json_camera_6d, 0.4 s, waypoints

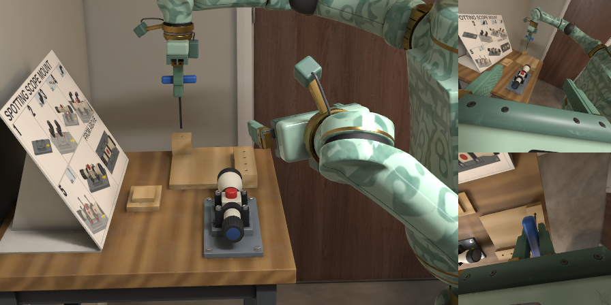R -114 -141 1715, -2 93 37, -3 -37 93, 15. L 91 -42 1016, -22 -19 96, 96 -20 18, 110. Base. Camera 666, -1 -93 -37
{"right": {"position": [-0.114, -0.141, 1.715], "rotation": [-1.000, -0.007, -0.030, -0.025, -0.371, 0.928], "gripper": 0.015}, "left": {"position": [0.091, -0.042, 1.016], "rotation": [-0.156, -0.962, -0.222, 0.963, -0.198, 0.182], "gripper": 0.110}, "base": [0.000, 0.000, 0.000]}

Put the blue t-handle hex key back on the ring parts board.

{"right": {"position": [-0.114, -0.137, 1.717], "rotation": [-0.999, -0.006, -0.032, -0.028, -0.373, 0.928], "gripper": 0.000}, "left": {"position": [0.091, -0.043, 1.016], "rotation": [-0.154, -0.963, -0.222, 0.963, -0.197, 0.184], "gripper": 0.110}, "base": [0.000, 0.000, 0.000]}
